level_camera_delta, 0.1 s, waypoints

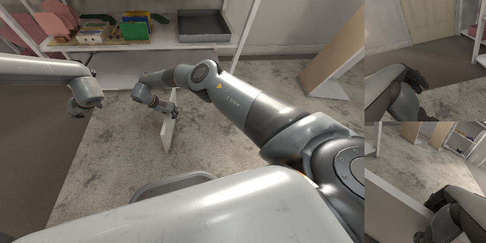R -77 604 450, 2 99 16, 100 -1 -10, 34, tips 17 21 124, 26 72 125, 6 72 125, -15 72 121. L -414 456 364, -9 91 41, 98 0 20, 60, tips 17 -8 124, 27 -85 125, 6 -85 125, -16 -85 121. Base. Head -14 57. Camera 858, 0 84 54, 100 0 0

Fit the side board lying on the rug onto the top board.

R500500499500500500488t500507500i500495500m500495500r500495500 L500500500500501500501t500499500i500500500m500500500r500500500 B500500500 E499500
